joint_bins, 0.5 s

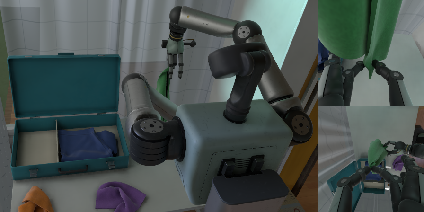R joints 128 -8 -136 57 -65 51 -27, 670 -26 568, 14 -4 -99, -99 0 -14, 1, tips 0 -11 144, 23 77 145, 0 8 145, -23 82 144. L joints 86 -2 -131 91 -48 -57 -91, 605 -25 223, 79 -5 -62, -5 -100 1, 0, tips 0 10 146, 23 -83 143, 0 -8 147, -23 -78 145. Torso joints 937. Base. Camera -588 480 1320, 75 -29 -59, -27 -96 13

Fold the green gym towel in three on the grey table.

128 128 128 128 128 128 128 0 128 128 128 128 128 128 128 128 128 128 128 128 128 128 128 128 128 128 128 0 128 128 128 128 128 128 128 128 128 128 128 128 128 128 128 128
